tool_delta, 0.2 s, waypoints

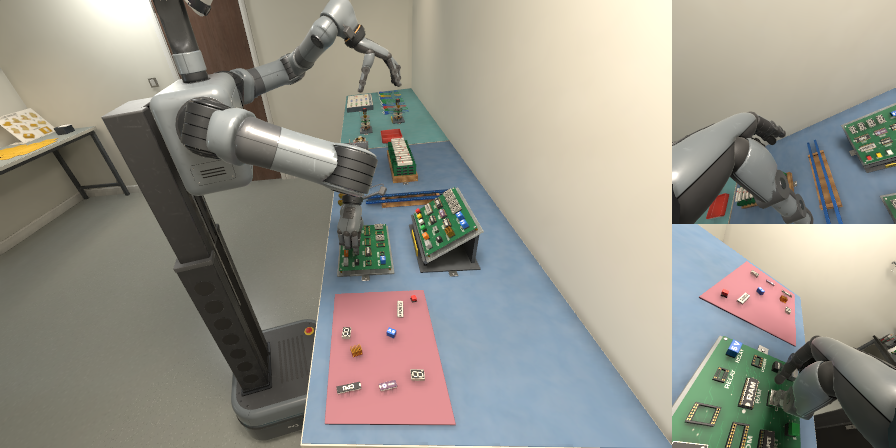R -13 607 762, 0 100 -1, -35 -1 -94, 0, tips 17 36 123, 25 62 126, 6 44 75, -13 40 67. L 111 188 1022, 0 100 0, -98 0 -22, 96, tips 17 13 122, 29 -106 123, 6 -107 125, -18 -107 121. Base. Camera 1509, -7 56 83, 99 12 0

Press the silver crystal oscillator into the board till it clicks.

R514531486501499512510t500490501i500505499m500500500r500500500 L501502499500500500500 B500500500
